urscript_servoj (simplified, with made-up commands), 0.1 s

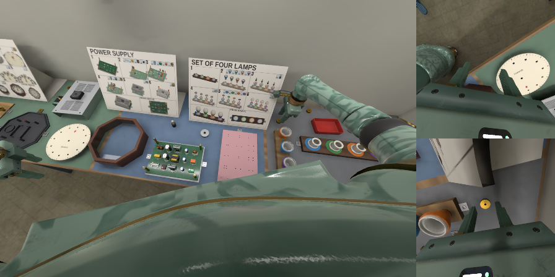R joints 34 52 -40 68 88 -90 -39, 444 -480 32, 1 1 -100, 94 -34 0, 41. L joints 37 78 -53 76 107 -82 -49, 371 590 111, 0 0 -100, 93 37 0, 66. Torso joints 424. Base. Camera 101 -13 629, 44 -9 -89, -21 -98 0
right: servoj([0.5893, 0.9120, -0.7011, 1.1912, 1.5310, -1.5626, -0.6888])
right: rq_move(160)
left: servoj([0.6443, 1.3535, -0.9323, 1.3252, 1.8747, -1.4251, -0.8562])
left: rq_move(103)
set_torso([0.424])
set_base([0.000, 0.000, 0.0000])

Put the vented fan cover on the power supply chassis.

right: servoj([0.5832, 0.9028, -0.7017, 1.1750, 1.5190, -1.5447, -0.7037])
